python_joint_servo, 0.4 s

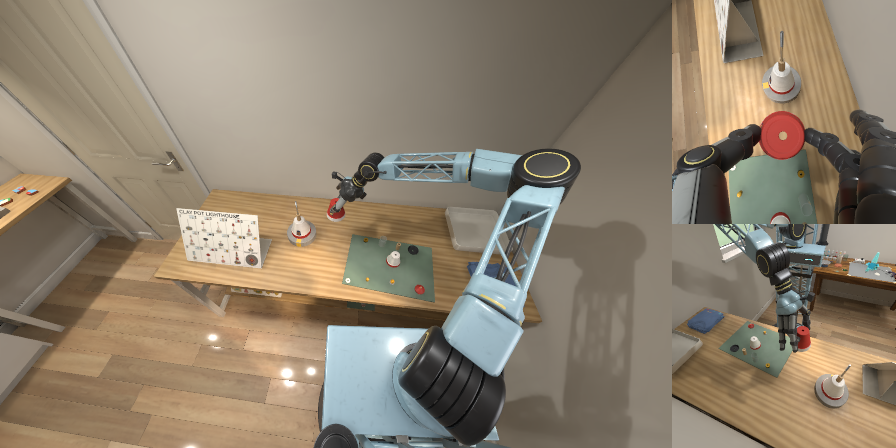R joints 40 71 74 108 110 -41 -101, 737 224 344, 17 47 -87, 94 -34 0, 54, tips 0 -41 175, 30 95 176, 0 36 178, -30 101 174. Torso joints 744. Camera 16 205 1090, 63 2 -78, 3 -100 0
arm.servo_j([0.694, 1.247, 1.297, 1.876, 1.916, -0.713, -1.755])
arm.gripper.move(0.054)
arm.move_thumb(0.000, -0.041, 0.175)
arm.move_index(0.030, 0.095, 0.176)
arm.move_middle(0.000, 0.036, 0.178)
arm.move_ring(-0.030, 0.101, 0.174)
torso.move(0.744)

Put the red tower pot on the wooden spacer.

arm.servo_j([0.498, 1.389, 1.438, 1.575, 2.080, -1.008, -2.255])
arm.gripper.move(0.039)
arm.move_thumb(0.000, -0.022, 0.171)
arm.move_middle(0.000, 0.006, 0.169)
arm.move_ring(-0.030, 0.107, 0.170)
